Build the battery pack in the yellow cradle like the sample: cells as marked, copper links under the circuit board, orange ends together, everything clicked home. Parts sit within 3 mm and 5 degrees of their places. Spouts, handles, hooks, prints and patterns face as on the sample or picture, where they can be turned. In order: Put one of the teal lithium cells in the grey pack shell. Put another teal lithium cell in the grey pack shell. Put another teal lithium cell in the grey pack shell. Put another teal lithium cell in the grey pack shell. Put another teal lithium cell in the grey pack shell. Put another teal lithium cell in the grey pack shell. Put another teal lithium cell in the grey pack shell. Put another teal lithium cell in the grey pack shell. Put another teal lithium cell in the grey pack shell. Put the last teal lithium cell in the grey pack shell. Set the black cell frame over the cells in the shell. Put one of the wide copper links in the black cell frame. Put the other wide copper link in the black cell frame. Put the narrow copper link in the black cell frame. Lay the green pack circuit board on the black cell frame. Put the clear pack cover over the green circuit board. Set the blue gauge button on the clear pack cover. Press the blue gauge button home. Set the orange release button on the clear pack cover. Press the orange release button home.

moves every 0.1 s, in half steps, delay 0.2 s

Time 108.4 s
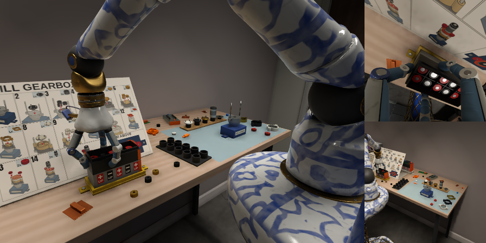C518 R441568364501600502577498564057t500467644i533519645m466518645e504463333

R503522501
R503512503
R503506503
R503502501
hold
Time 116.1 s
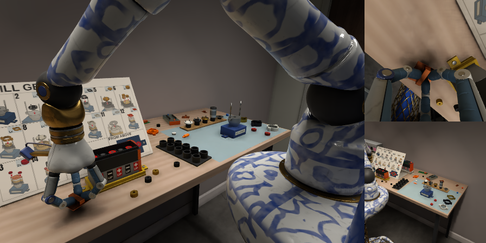C518 R438579340500600500547500588013t500483632i511508632m489508631e501468325

R502418510502440499500
R502428516502440499500
R501442525500446500500i499495498m501495498
R502462538499448498500
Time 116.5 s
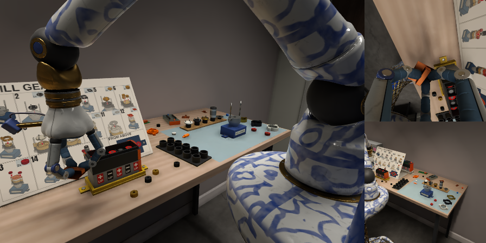C518 R438561341499600500507500600013t500483632i511508632m489508631e508459328

R504482554499446498500
R506494564500446500500
R508502570500448500500
R508512564500456500500
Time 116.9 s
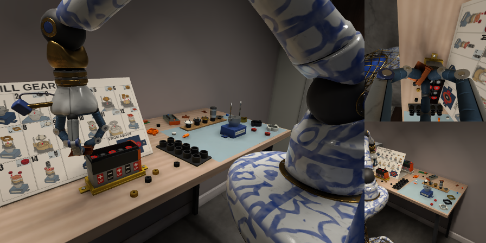C518 R439554351500600500467500594013t500483632i511507632m488507631e511455335

R507522551500466500500
R504526533500476500500
R501524514500486500500
R501518504
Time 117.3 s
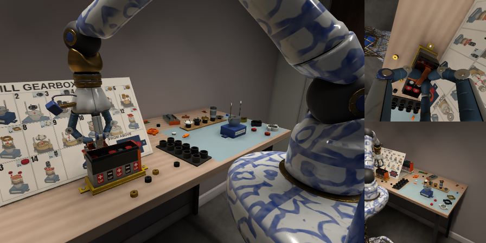C518 R440557363500600499440501580013t500483632i511507632m488507631e511456344

hold
hold
hold
R497506499
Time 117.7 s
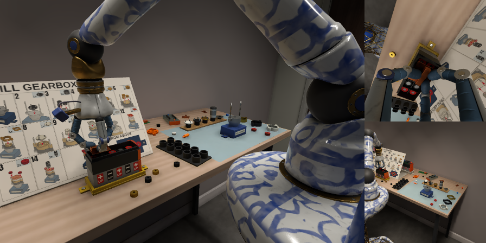C518 R441561364500600499437501578013t500483632i511507632m488507631e509457345

R497514499
R497514499
R500510500
hold
R500502500
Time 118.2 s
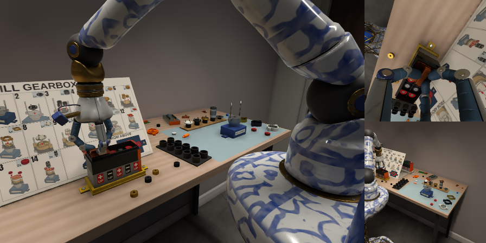C518 R440563364500600499437501578013t500483632i511507632m488507631e508459345

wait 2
Rt500504498i500497499m501497499
Rt500501499i500499499m500499499
Rt500499500i501500500m499500500
Rt500498500i501501500m499501500
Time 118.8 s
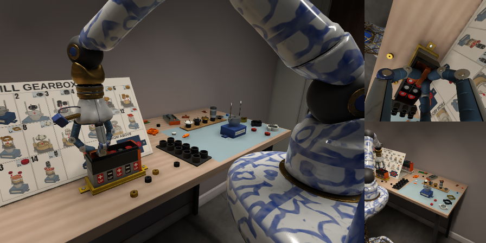C518 R440564364500600499437501578013t500483632i511507632m488507631e508459345

Rt500498500i502501500m498501500
Rt500498500i503501500m497501500
Rt500497500i504502500m496502500
Rt500499500i504502501m496502501
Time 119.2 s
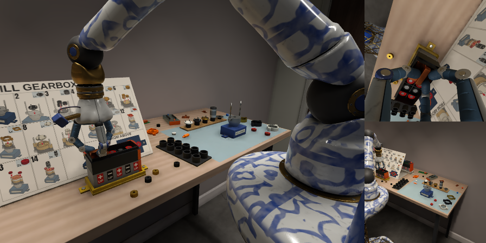C518 R440564364500600499437501578017t500481632i512508632m487508632e508459345

hold
Ri502501501m498501501
hold
Ri501500500
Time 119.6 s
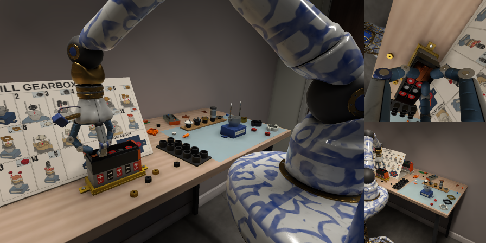C518 R440564364500600499437501578025t500479632i517510632m483511632e508459345

Rm499500500
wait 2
R500492500t500505500i496497500m504497500
R503480501500498500500m509495500
R507468506m504497500
R510460515503496501500t500504500i496498500m505497500
R521462532504494500500i496498500
